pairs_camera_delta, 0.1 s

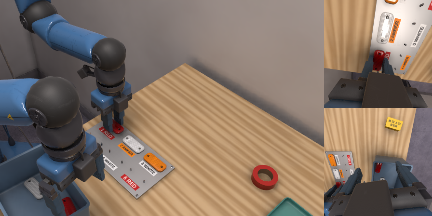R -156 157 684, 2 74 67, -56 56 -61, 94. L -130 39 979, -5 72 69, -70 47 -54, 27. Camera 743, 5 -72 -69

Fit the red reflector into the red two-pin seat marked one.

R: position x=+0 y=+0 z=+0 | L: position x=+0 y=+4 z=+4 rotation rx=-0.1 ry=+0.0 rz=-0.1 grip=-10
